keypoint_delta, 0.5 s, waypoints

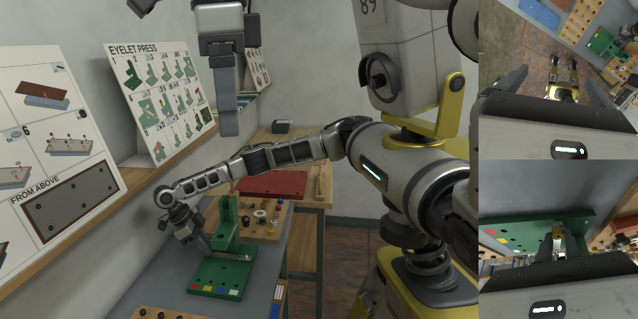R -134 561 756, 51 86 -3, 6 0 100, 22. L -20 81 383, 0 100 0, -4 0 100, 110. Base. Camera 1429, -3 35 94, 100 8 0

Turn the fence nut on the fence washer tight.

R505499529474502470490502422 L499500499 B500500500
